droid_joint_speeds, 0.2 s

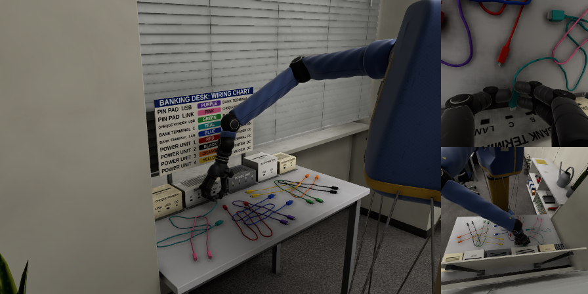R joints 83 39 -117 90 -41 -1 72, 818 -190 29, 14 28 -95, 36 88 32, 4, tips 0 -16 159, 15 8 162, -15 15 161. Torso joints 858. Camera 118 1081 721, 44 -85 -29, -89 -45 -2

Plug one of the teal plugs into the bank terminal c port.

[0.00, 0.01, 0.01, 0.05, 0.00, -0.03, 0.02, 1.00, 0.000, 0.000, 0.000, 0.000, 0.000, 0.000, 0.000, 0.000, 0.000, 0.000]
